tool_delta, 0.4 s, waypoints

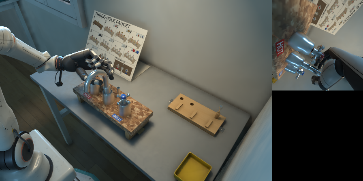R -139 557 645, 73 5 -68, 68 -3 73, 38, tips 20 37 176, 34 98 178, 9 97 178, -14 58 88, -31 56 79. Base. Camera 777, 0 70 71, 100 1 0

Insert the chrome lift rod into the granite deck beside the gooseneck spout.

R492500475500500500493t501503500i500496500m500497500r500500506l501499506 B500500500
